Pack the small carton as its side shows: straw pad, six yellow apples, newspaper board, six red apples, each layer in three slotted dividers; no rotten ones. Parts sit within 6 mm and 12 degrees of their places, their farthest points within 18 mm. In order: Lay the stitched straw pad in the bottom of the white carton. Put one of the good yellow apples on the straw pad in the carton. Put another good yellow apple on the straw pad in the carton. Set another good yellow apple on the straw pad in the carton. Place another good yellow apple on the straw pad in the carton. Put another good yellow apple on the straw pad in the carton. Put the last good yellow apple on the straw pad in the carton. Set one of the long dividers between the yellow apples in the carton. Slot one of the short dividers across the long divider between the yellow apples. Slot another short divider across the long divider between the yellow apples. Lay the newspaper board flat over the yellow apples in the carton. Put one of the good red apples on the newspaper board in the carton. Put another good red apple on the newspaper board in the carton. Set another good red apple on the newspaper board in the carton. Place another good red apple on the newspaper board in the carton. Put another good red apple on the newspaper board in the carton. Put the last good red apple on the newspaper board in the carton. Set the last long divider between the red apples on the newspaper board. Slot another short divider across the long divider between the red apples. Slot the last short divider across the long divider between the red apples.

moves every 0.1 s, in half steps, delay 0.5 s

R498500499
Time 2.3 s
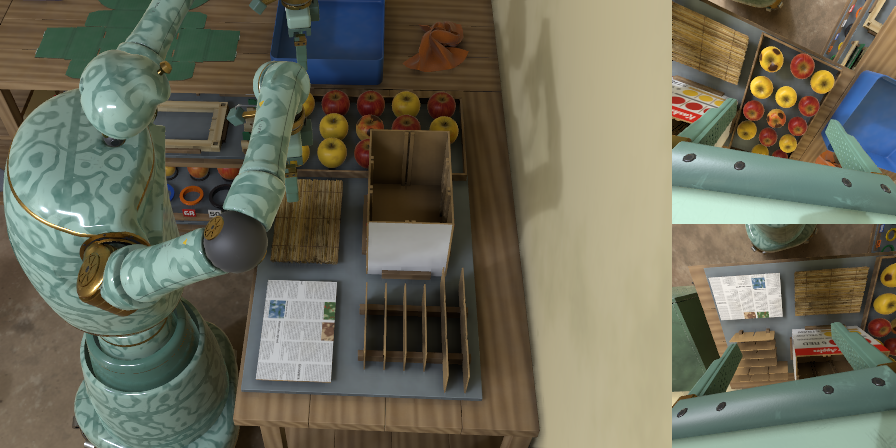C552 R472772496500600500488500599110e458730426 L473785598499600500489500599110e414753631

hold
R500500500e501496498 Le499496502
Re501492498 L498500499e498492501
R498500499e501488498 Le496490501
Re503486497 L498502499e495488503
R500502500e501484496 Le495484503
Re501482496 Le496482501
Re501482496 Le496480501
Re501480498 Le494478500
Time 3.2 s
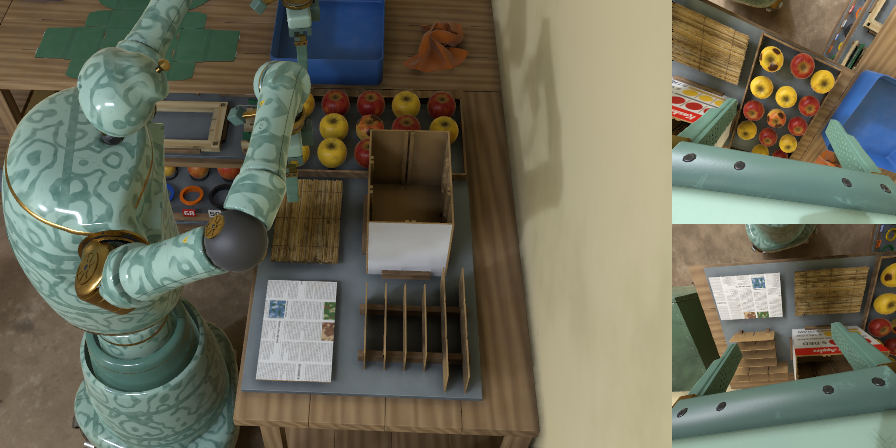C552 R472772496500600500488500599110e458728426 L473785598499600500489500599110e414752631

R498500499e501480498 L500500500e494480500
R498498499e501482498 L500498500e496482501
Re501486498 Le496484501
R499498498e501490498 Le496488501
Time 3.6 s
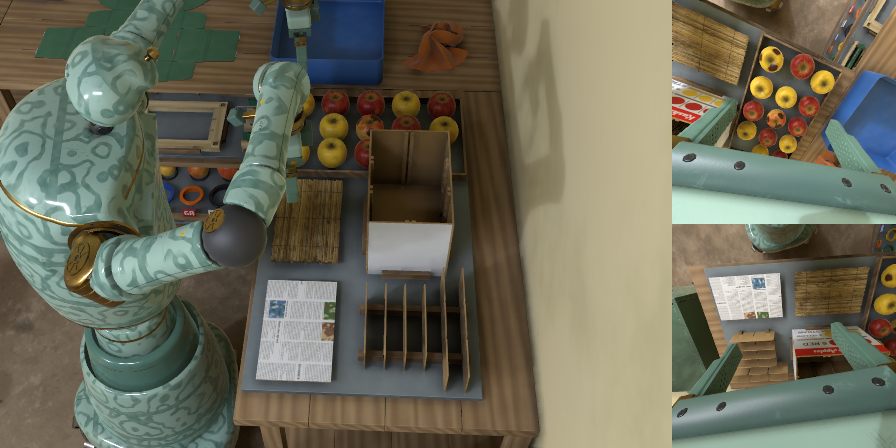C552 R472773496500600500488500599110e458724425 L473785598499600500489500599110e412747631

Re499492498
hold
hold
hold
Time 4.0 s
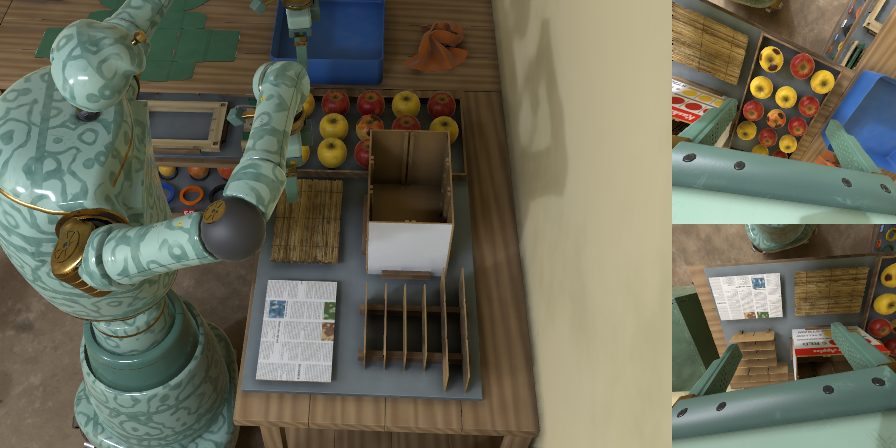C552 R472773496500600500489500599110e458720425 L473785598499600500489500599110e411743631

L498496499
hold
hold
B498503498
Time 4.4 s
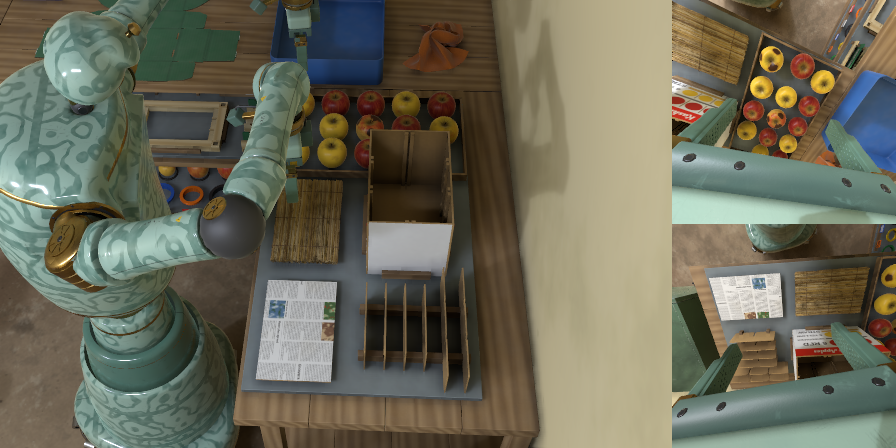C552 R472773496500600500488500599110e458720425 L473785598499600500489500599110e411743631

B495509495
B492516491
B488522487
R497498503 B485528484
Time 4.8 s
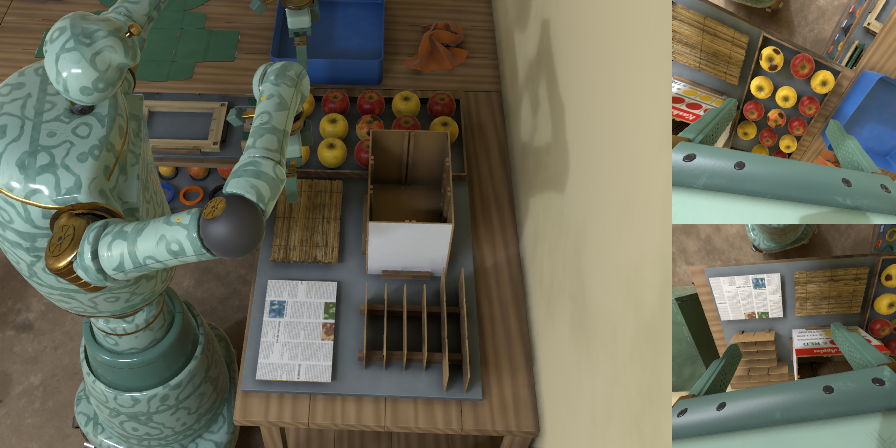C552 R472772496500600500488500599110e458720425 L473785598499600500489500599110e411742631

B483533481
B481537479
B480538478
B480538478
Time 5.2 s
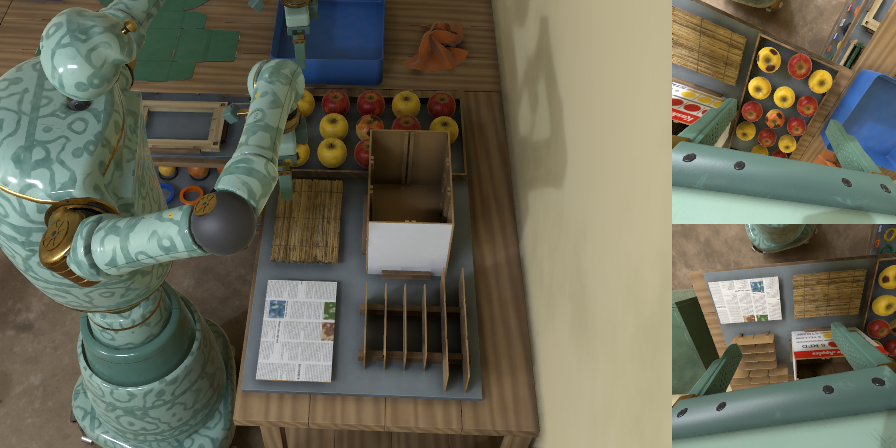C552 R468772499500600500491500600110e452719429 L471785601499600500491499600110e410742636

B481537479
B482534480
B484530482
B487525485
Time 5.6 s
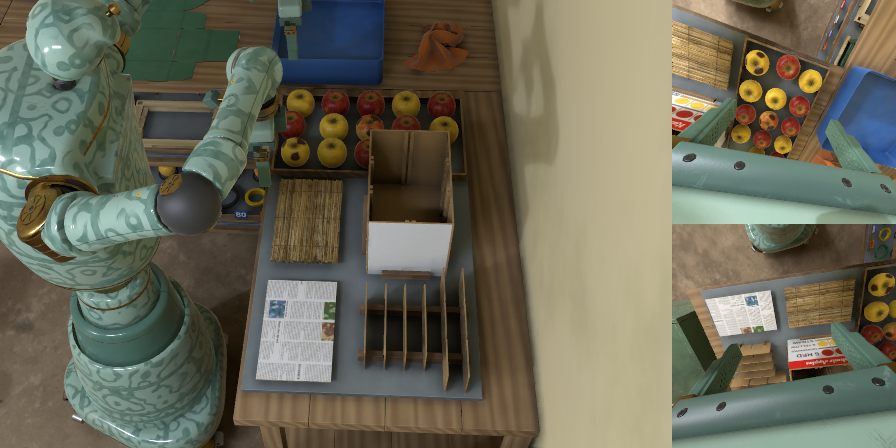C552 R458772508500600500497500600110e437719438 L468785609499600500498500600110e409742648

B490519489
B493512493
B497505498
hold
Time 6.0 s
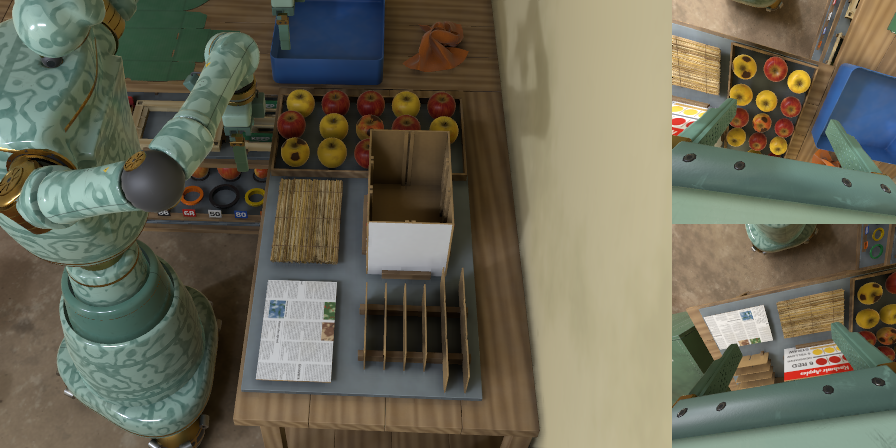C552 R448772517500600500504500600110e424719449 L465785617499600500504500600110e409742659

hold
hold
hold
hold
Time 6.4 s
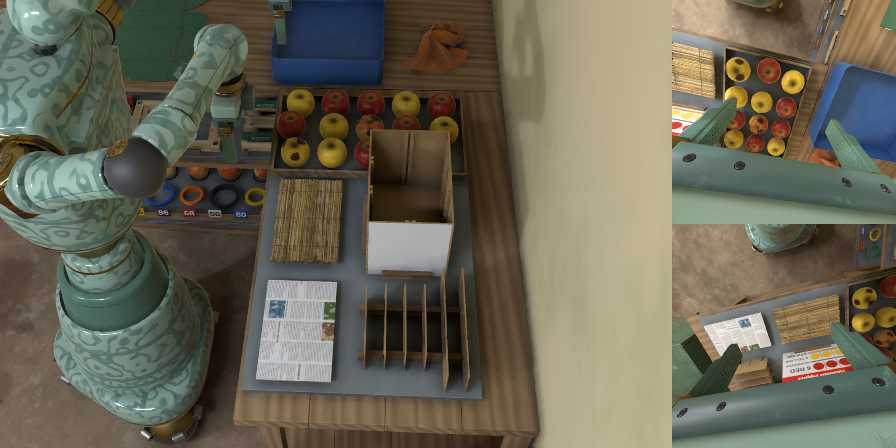C552 R445772521500600500506500600110e419719453 L463785621499600500506500600110e409742664

R498500500
R496502504502504502500
R493504511504508502500e500498502
R488506517506510505500e500496504
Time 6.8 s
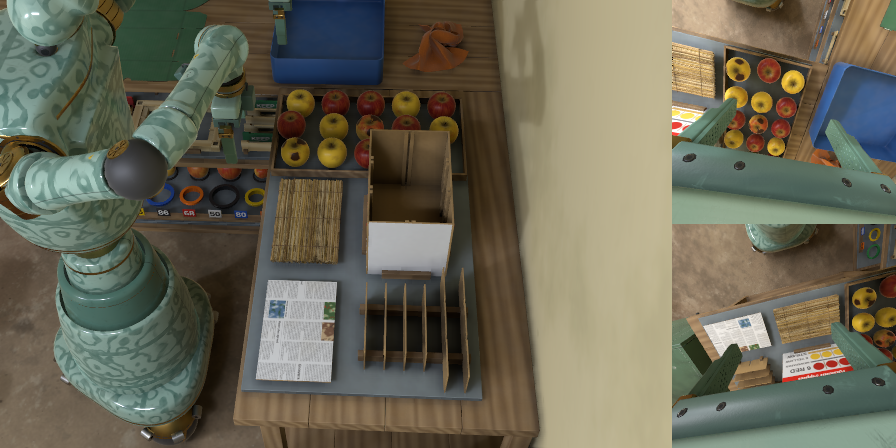C552 R445772521500600500506500600110e419719453 L464785621499600500506500600110e408742664

R482508522507514507500e501498506
R479512526509520509500e501498506
R477512532511524511500e501498508
R472512538513528515500e503500508
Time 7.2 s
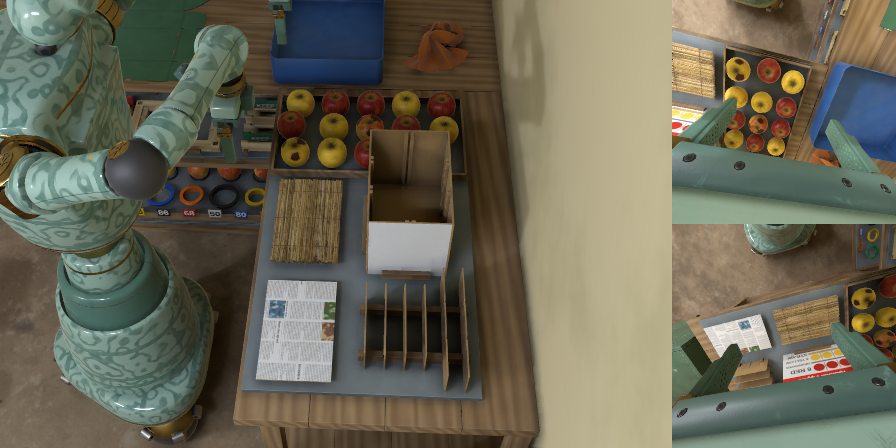C552 R445773522499600501509499600110e419719453 L464785620499600501506500600110e408742664

R468514543514534519500e501496508
R463514549514540521500e501494510
R461512551514544525500e503496514
R459510554513550529500e503498512
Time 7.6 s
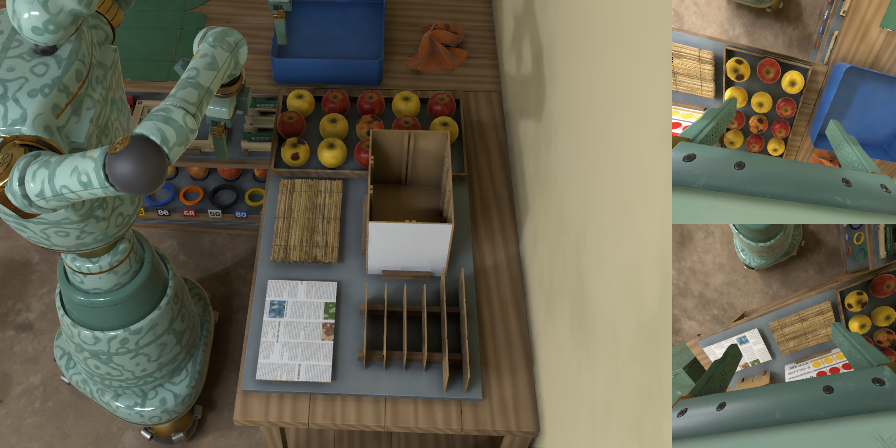C552 R440776528493599508523494597110e420719455 L464785620499600500506500600110e408742664

R458508558513556535500e503498512
R460504561512562539500e503498512
R464502563510570545500e503496514
R468500565507574549500e502496516
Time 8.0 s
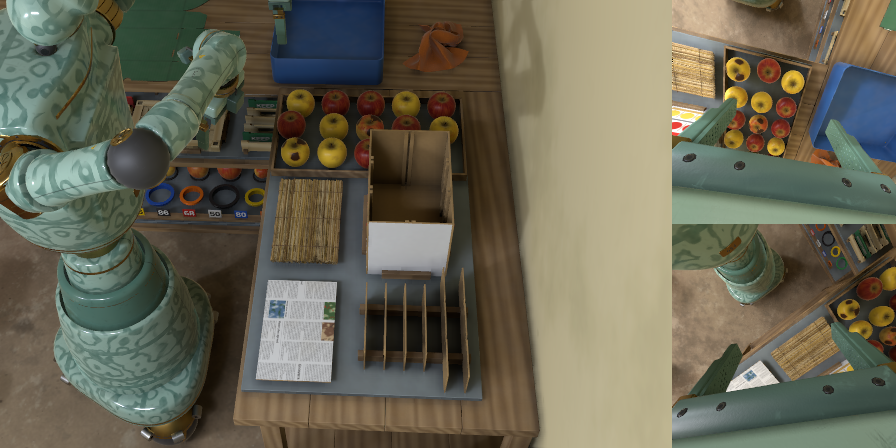C552 R433779538481596522552491585110e420718458 L463785620499600500506500600110e408742664

R476498564505580555500e502498516
R486498563500584560500e502496516
R496498560498586562500e502496518
R507502555498592566500e500496516
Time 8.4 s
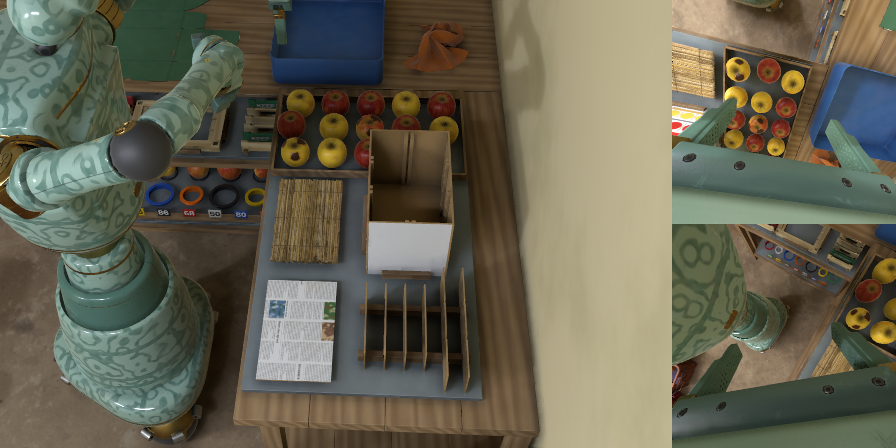C552 R424780551469586541586506551110e421717461 L464785620499600501506500600110e408742664

R520506546496594568500
R532512539495596570500
R545518530495600570500
R556522521497602570500
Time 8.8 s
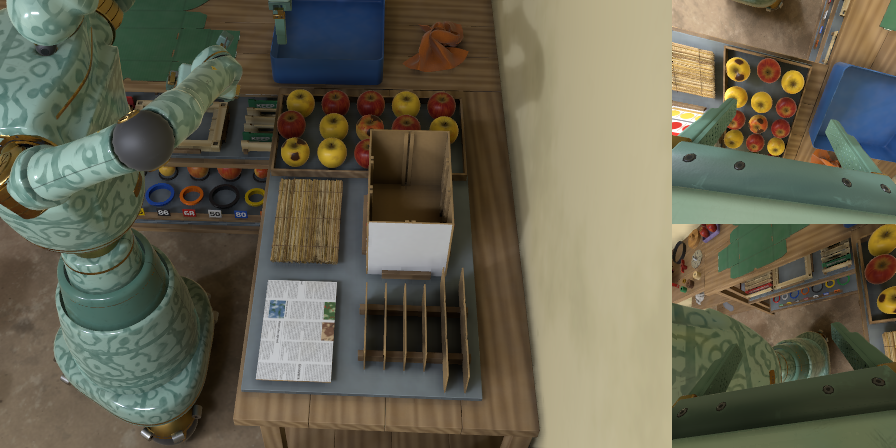C552 R421780566467571562588547493110e421716466 L464785620499600501506500600110e408742664

R565522516502604566500
R572524507505606557500
R571528489503604551500
R567536470502602544500
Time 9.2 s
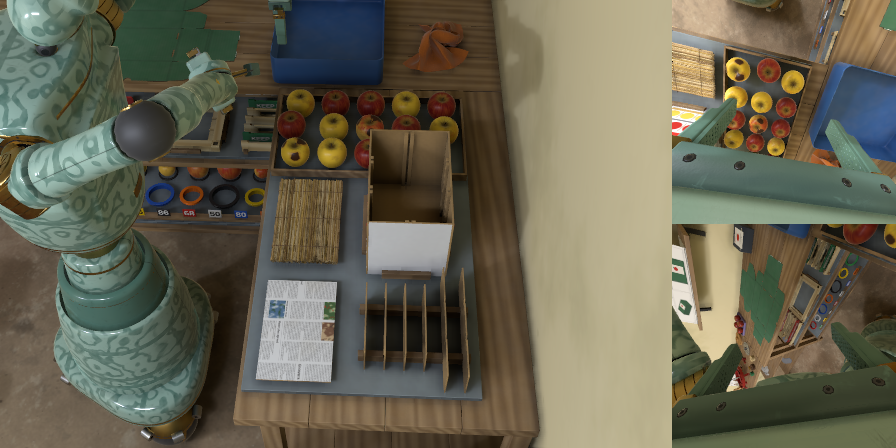C552 R428783575485561578527578444110e421715470 L464785620499600501506500600110e408742664

R559542451500598538500
R546546434499594534500
R535546423495590528500
R524544414492586521500e497494528
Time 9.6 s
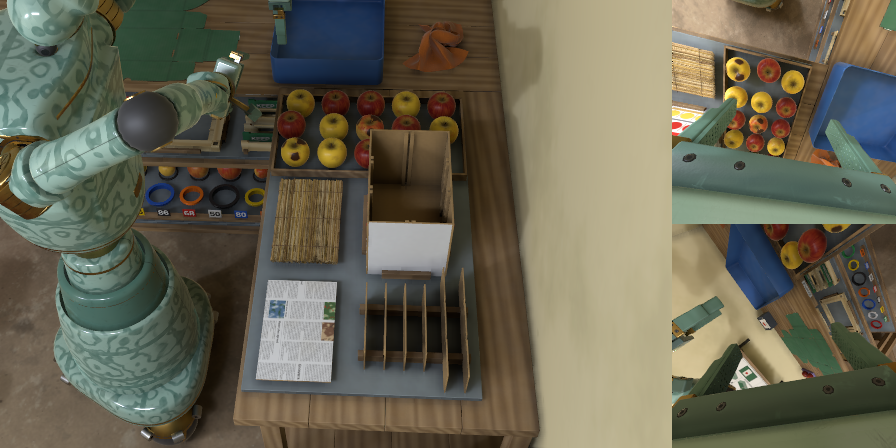C552 R443789576521560577447573457110e422714474 L464785621499600500506500600110e408742664

R512538411491580515500e500498524
R503532408489574511500e498498524
R494526411487566507500e498498522
R490518415486560503500e500502518
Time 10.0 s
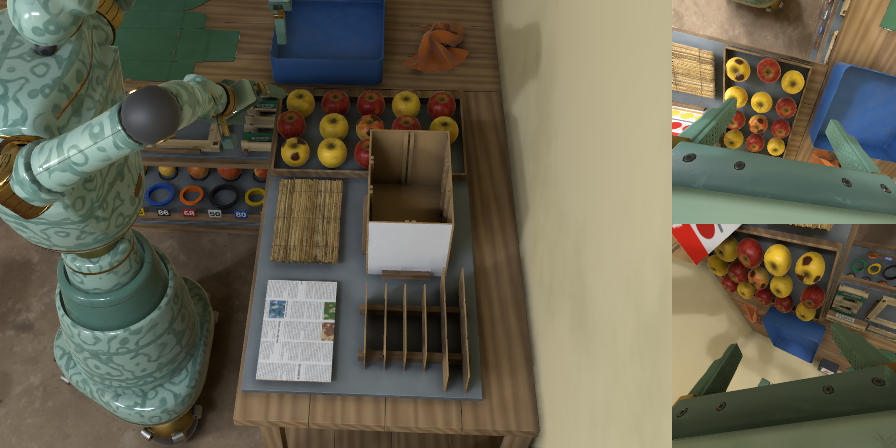C552 R454799563551570550416554509110e422715479 L464785620499600501506500600110e408742664

R485510422486552499500e498500520
R482506430486546499500e498500518
R482502440486538499500e499500514
R483498448486530497500e501504512
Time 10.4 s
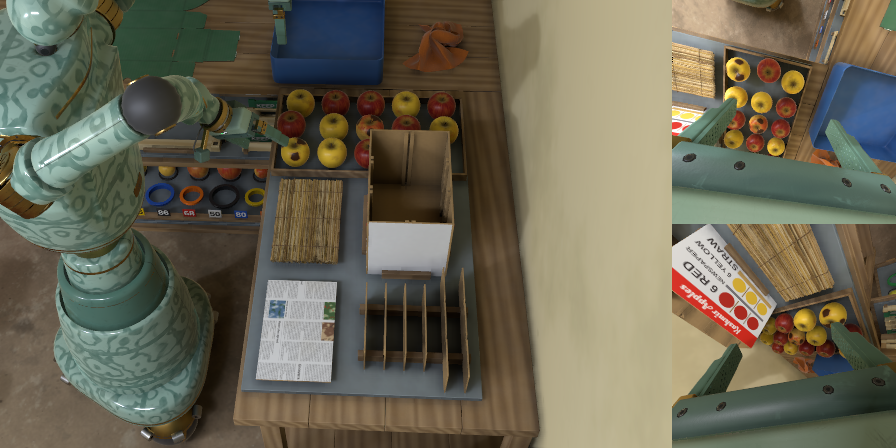C552 R455806543561578512429548550110e422714483 L464785620499600500506500600110e408742664

R486496460488524497500e499498510
R487496471492518497500e499500510
R490496479494512497500e499500506
R495498487496508498500e500500504
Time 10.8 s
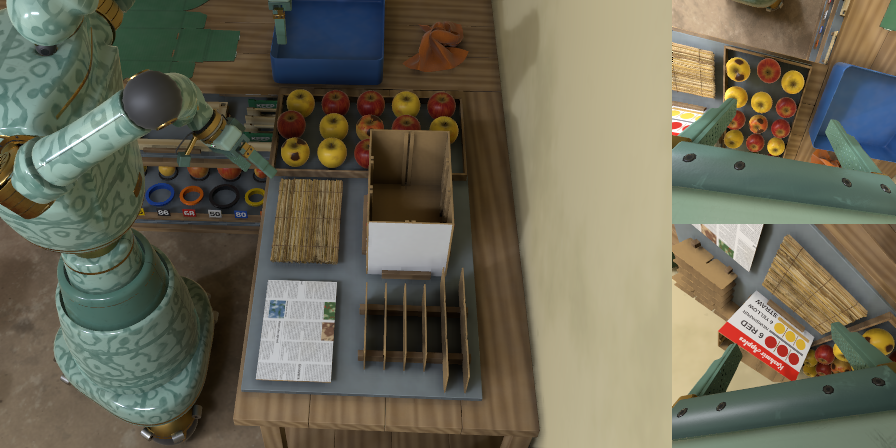C552 R452808528561577483450555567110e422714486 L463785621499600500506500600110e408742664

hold
hold
R498498500
hold
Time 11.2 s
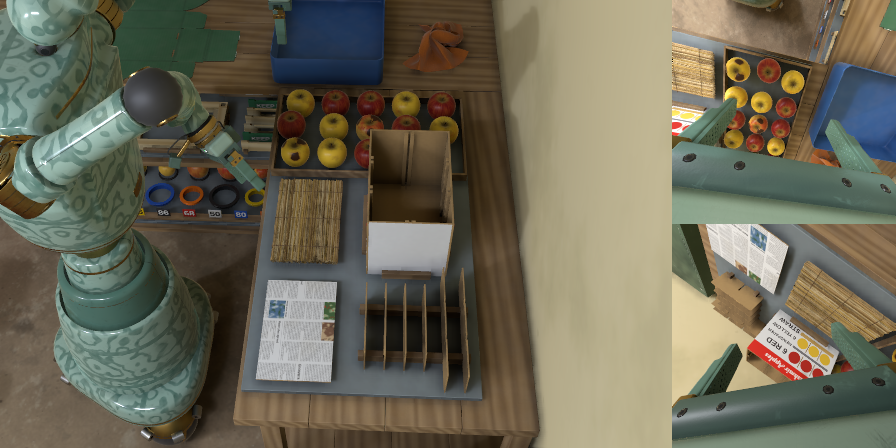C552 R449807521559574469461560570110e422714487 L463785621499600500506500600110e408742664

hold
hold
R504502504498496500460 L498502500500504500500
R511506509496490496460 L498506500500510500500
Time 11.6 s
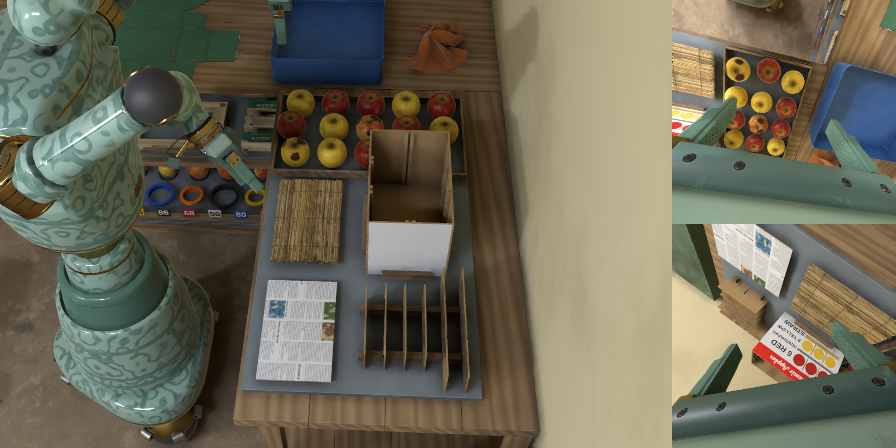C552 R449807520559574468463561570110e422715487 L464785621499600500506500600110e408742664

R519514514495484491460 L498512500500518500500
R527522517491478489464 L498516502500526500500
R527530515487474485500 L498518502500532500500
R523538512486472483500e524550522 L498522502500536500500
R515542509486470483500e534572505 L498522502500536500500
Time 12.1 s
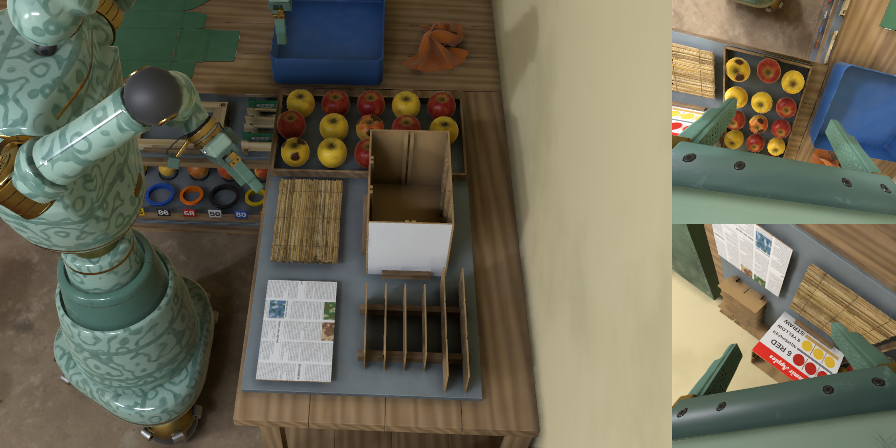C552 R450807521560573468461562568083e422715488 L463785620499600500508500600110e408743664

R508544505484472482500e534582499 L498522500500536500500
R500546502482474480500e528584505 L498522498500536500500e500506502
R496546502482474480500e524584506 L498522502498536500500e496518502
R492544499480476480500e518588502 L498522502498536500500
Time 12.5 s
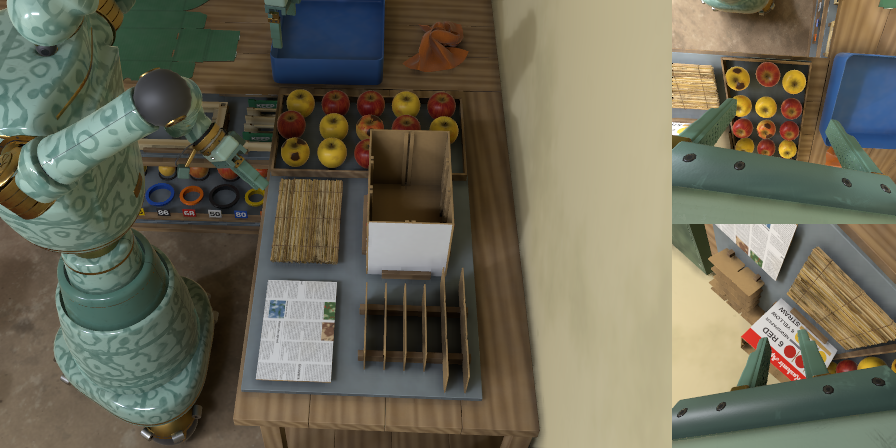C552 R456813524572564474457571556034e426724493 L463789621499600501529500596110e408746665

R488542499480480478500e512592505 L496522502500536500500
R484542499478480478500e506596501 L496522500500536500500
R482540498478480478500e503594492 L496522502500536500500
R482536496480484478500e497590490 L498522502500534500500
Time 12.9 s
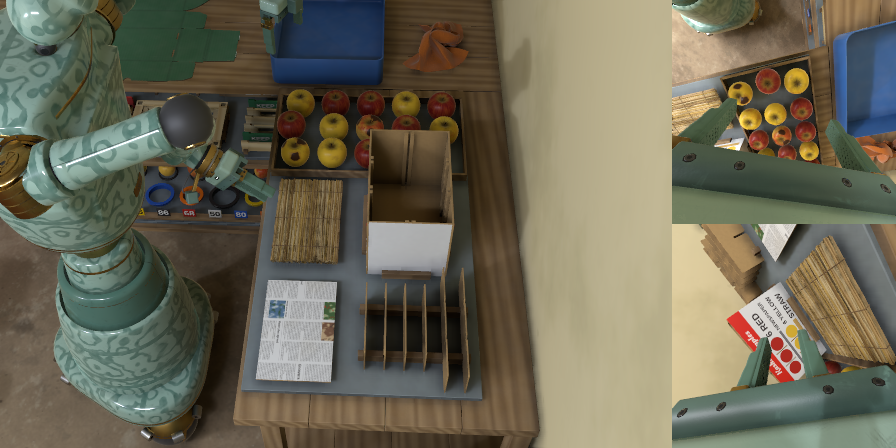C552 R457824525585550483458583537034e433742494 L463794621499600500555500584110e408750666

R484530499482488480500e494584483 L498522502500534498500
R488520499485492487500e492562481 L498520500500532498500
R490512499491494491500e494540483 L498516500500528500500
R494506499e497518490 L498512500500522500500
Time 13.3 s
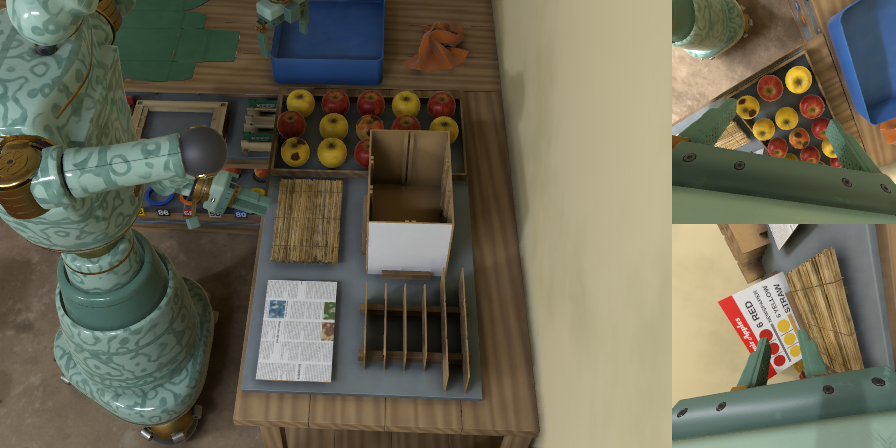C552 R455833525594534490468593516034e434762494 L462799621499600500576501565110e408753666

L498508500500512500500
hold
L498500500500502500500
hold
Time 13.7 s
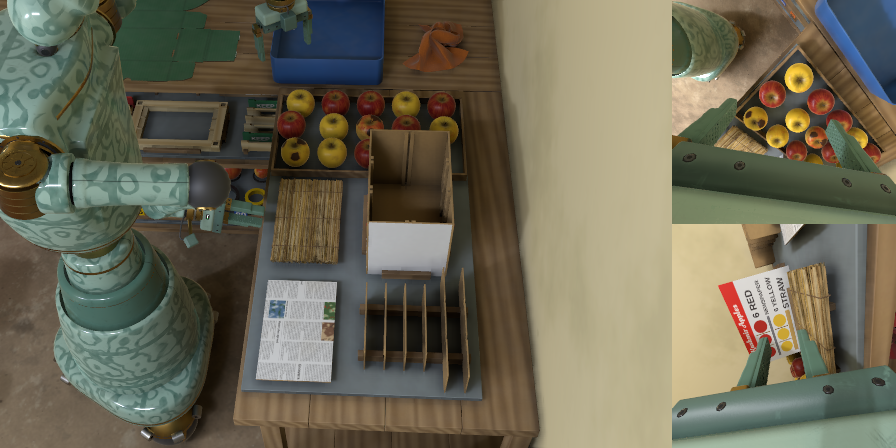C552 R452839524598521495479598502034e433777490 L462804622499600500590501544110e407756667

hold
R501506506
R505514513e495510512
R508524525498500500500e492522517
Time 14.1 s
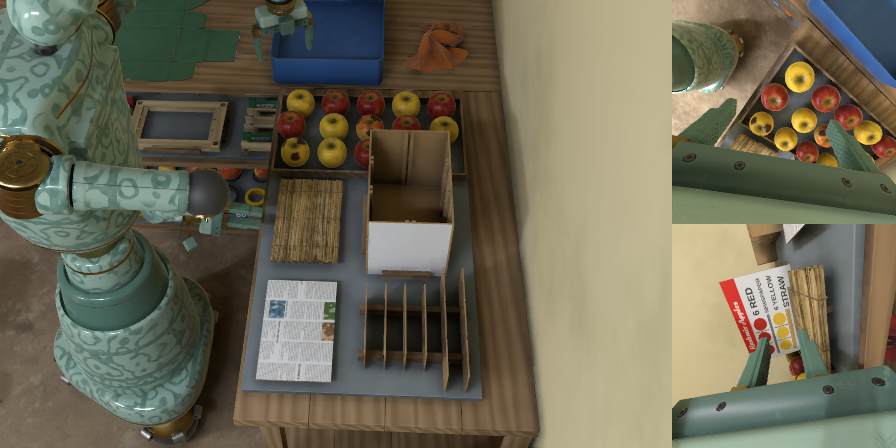C552 R451840524598520495480598501034e433777490 L462806622499600500593501536110e407757667

R511536535e488530525
R512540539e484534525
R511538537e482536518
R505528529e487530511
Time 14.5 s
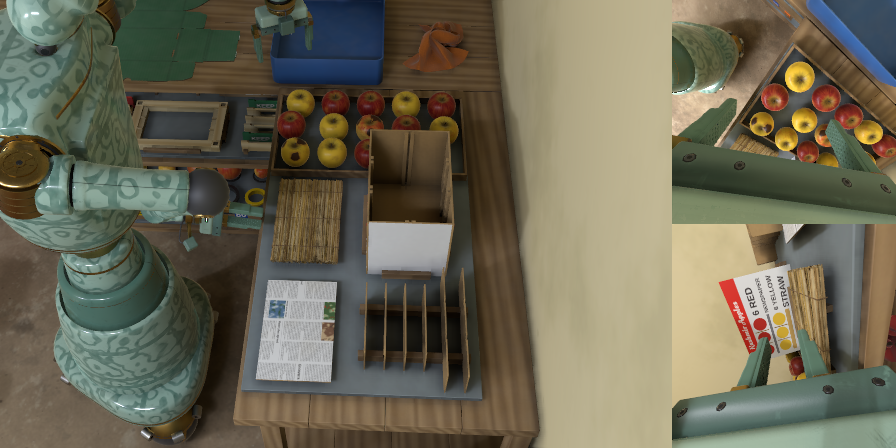C552 R452841525598519496481598501034e432778491 L462806622499600500593501536110e407757667

R502518518e491518505
R501508508
hold
hold
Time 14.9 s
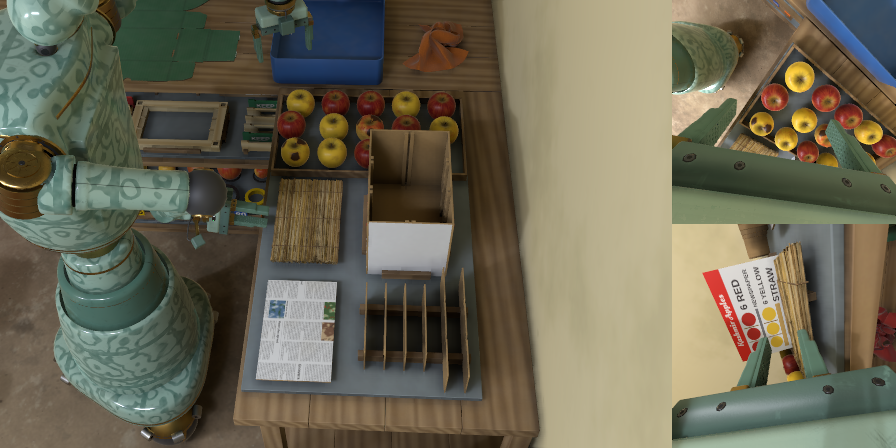C552 R455848533598519495481598500034e429786496 L462806622499600500593501536110e407757667

hold
hold
hold
hold
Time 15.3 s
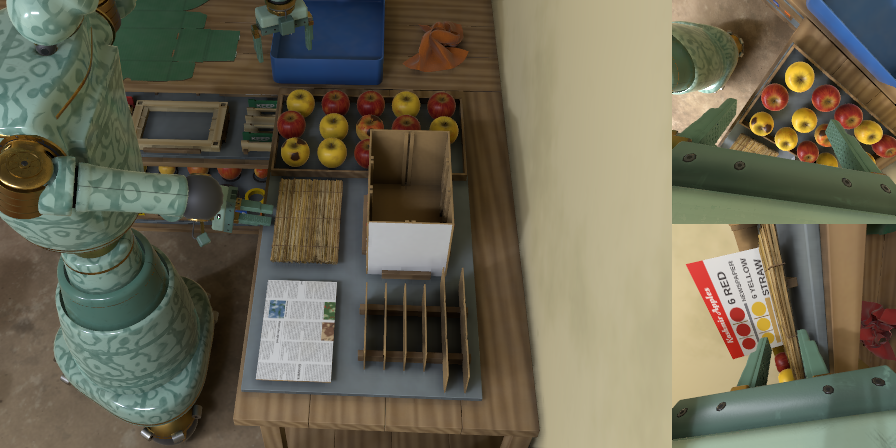C552 R455852536598519495481598500034e427788497 L462806622499600500593501536110e407757667

R500500498
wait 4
R498502500e499510492
R498504500e497514488
R498504498e497514488
R500504500e497512490
R500506500e495514491
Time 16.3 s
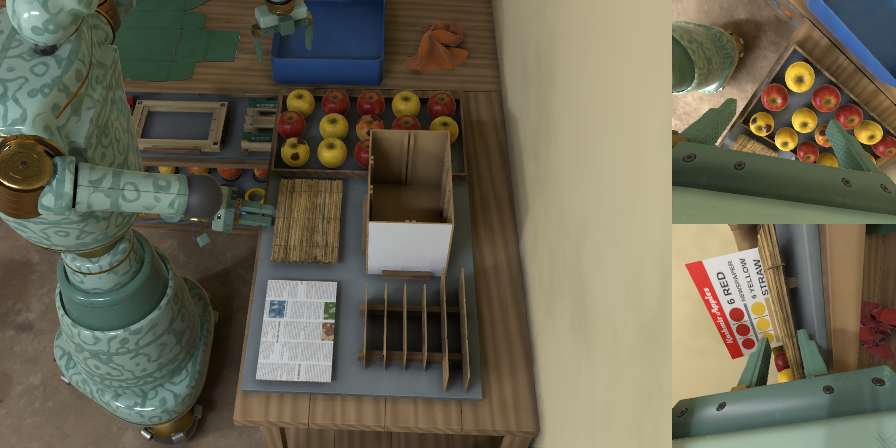C552 R455852536598520495480598500034e428788497 L462806622499600500593501536110e407757667

R498506500e495512491
R500498500e502496502
Re503492506
hold
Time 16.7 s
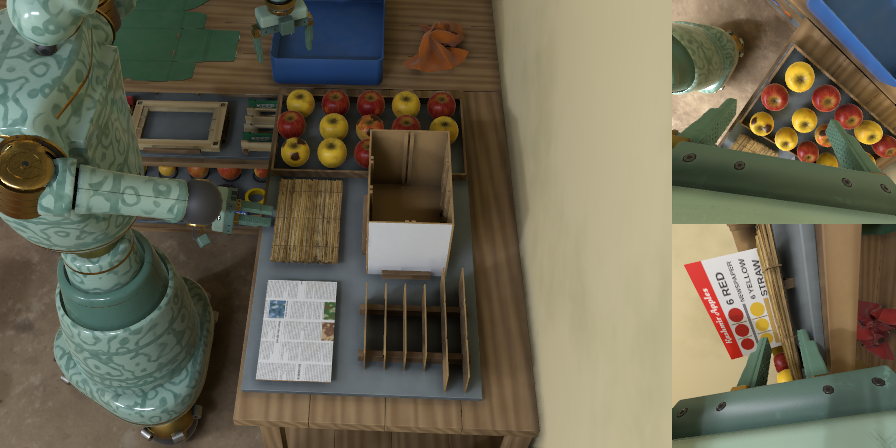C552 R455853536598520495480598500034e427791494 L462806622499600500593501536110e407757667

hold
hold
R498500500
R502500498
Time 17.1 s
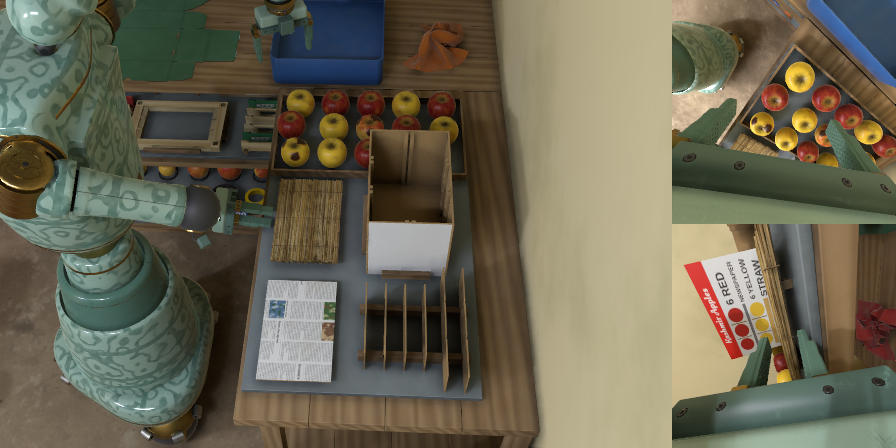C552 R456853536598519495481598500034e427792494 L462806622499600500593501536110e407757667

R510498499
R520498500e502496496
R524500500e503498494
R522500498e505496494
R520500498e503496494
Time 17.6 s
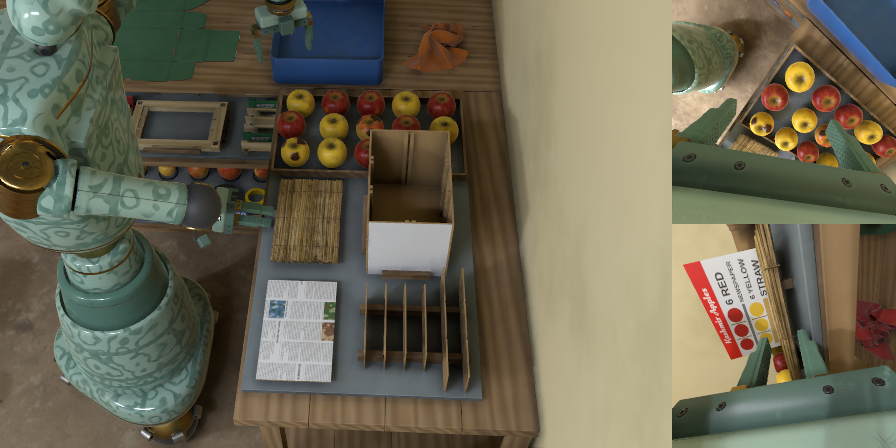C552 R455853536598520495480598500034e427791494 L462806622499600500593501536110e407757667

R516500500
hold
R502496498500498498492
R500492498e501502488
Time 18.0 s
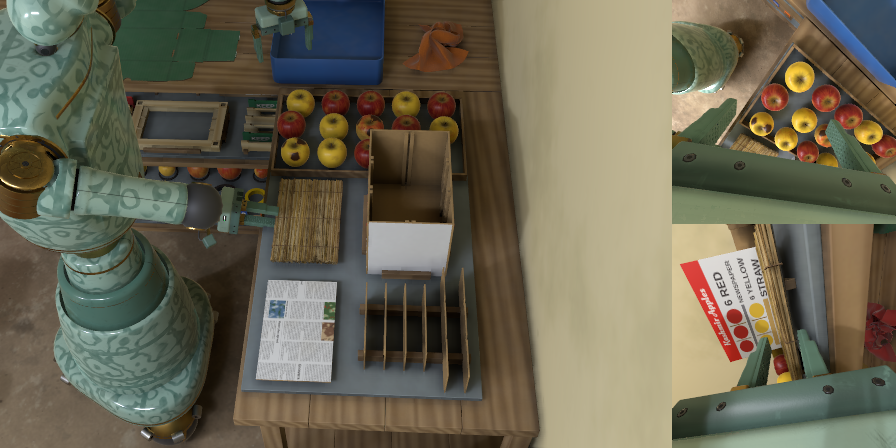C552 R460853536598519495481598500034e428790493 L462806622499600500593501536110e407757667

R500490500500500500500e501504486
hold
hold
hold
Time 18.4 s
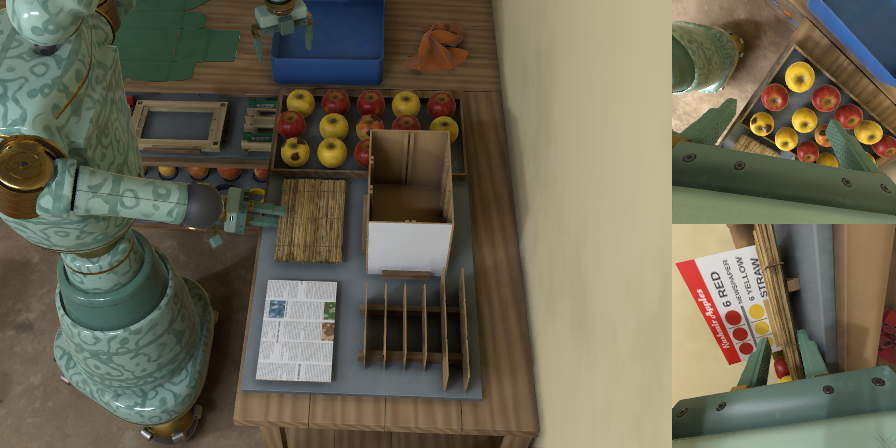C552 R462853536598519496481598500034e428790492 L462806622499600500593501536110e407757667

R500498500500500500474
hold
hold
hold
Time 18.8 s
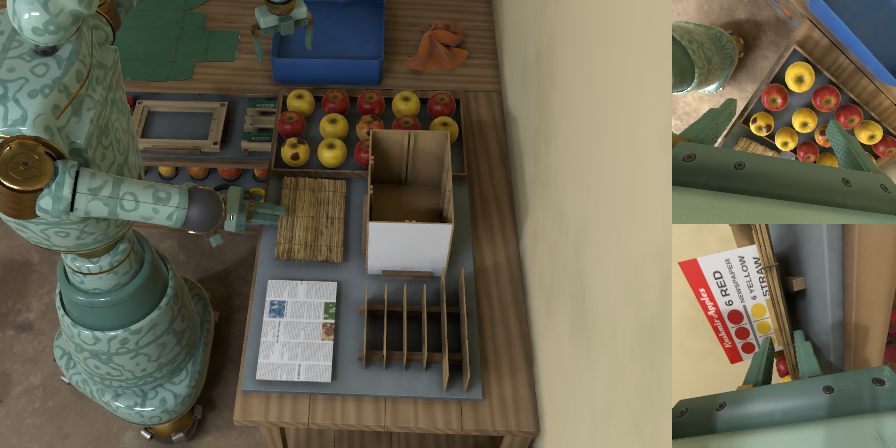C552 R463852536598519496481598500026e428790491 L462806622499600500593501536110e407757667

R496496500
R492484499e500506480
R486470499e499510464
R484458500e498512460
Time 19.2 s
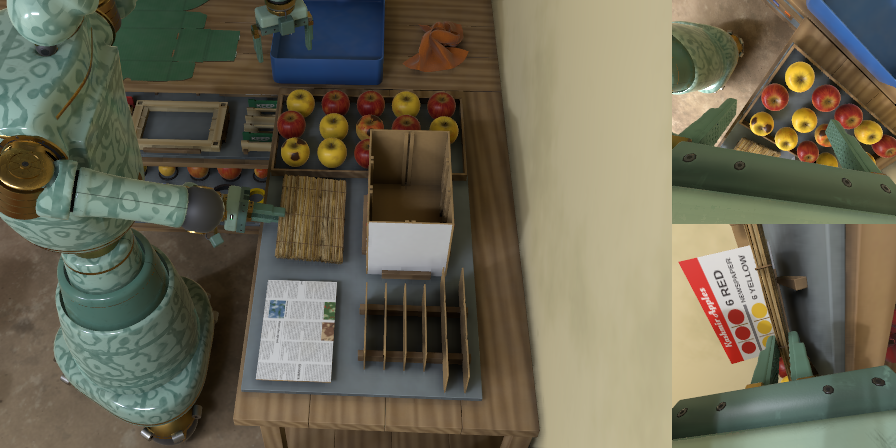C552 R463852536598519496481598501013e428790491 L462806622499600500593501536110e407757667

R492448501502500504500e504494462
R508438499500502516500e519454470
R524428496502502526500e531416473
R534420497503502532500e531392471
